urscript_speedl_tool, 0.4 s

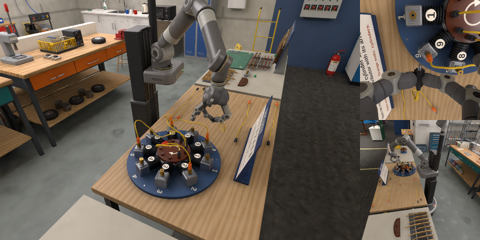R 157 562 841, -1 100 2, -87 -2 50, 7, tips 0 -17 158, 30 94 176, 0 13 160, -30 95 176. Base. Camera 1644, 0 56 83, 100 0 0

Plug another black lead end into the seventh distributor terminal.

speedl(in_tool([0.183, -0.020, 0.164, 0.02, 0.01, 0.29]), a=5)
rq_move(255)
set_thumb([0.000, 0.000, 0.000])
set_index([0.000, 0.000, 0.000])
set_middle([0.000, 0.000, 0.000])
set_ring([0.000, 0.000, 0.000])
set_base([0.000, 0.000, 0.000])
